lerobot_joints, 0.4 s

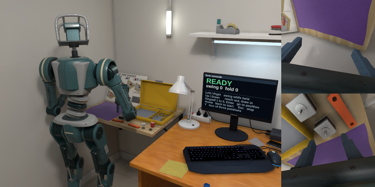R joints 2 23 -19 121 30 -99 -21, 362 -169 79, 16 20 -97, -79 61 0, 56. L joints -2 4 -4 129 7 -92 69, 428 196 146, 56 -11 -82, -71 45 -54, 110. Torso joints 469. Base. Camera -1352 -874 813, 91 28 -31, 29 -96 -2
{"right_j1.pos": 1.9, "right_j2.pos": 22.9, "right_j3.pos": -18.6, "right_j4.pos": 121.2, "right_j5.pos": 29.9, "right_j6.pos": -99.4, "right_j7.pos": -20.9, "right_grip.pos": 51, "left_j1.pos": -1.7, "left_j2.pos": 3.8, "left_j3.pos": -3.9, "left_j4.pos": 128.7, "left_j5.pos": 7.3, "left_j6.pos": -92.2, "left_j7.pos": 69.0, "left_grip.pos": 100, "t1.pos": 469.3, "forward.pos": 0.0, "left.pos": 0.0, "turn_left.pos": 0.0}

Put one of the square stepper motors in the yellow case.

{"right_j1.pos": 4.1, "right_j2.pos": 28.3, "right_j3.pos": -20.5, "right_j4.pos": 116.8, "right_j5.pos": 39.3, "right_j6.pos": -96.5, "right_j7.pos": -40.5, "right_grip.pos": 51, "left_j1.pos": -1.6, "left_j2.pos": 3.8, "left_j3.pos": -3.9, "left_j4.pos": 128.7, "left_j5.pos": 7.3, "left_j6.pos": -92.3, "left_j7.pos": 69.0, "left_grip.pos": 100, "t1.pos": 468.9, "forward.pos": -0.1, "left.pos": 0.0, "turn_left.pos": 0.0}
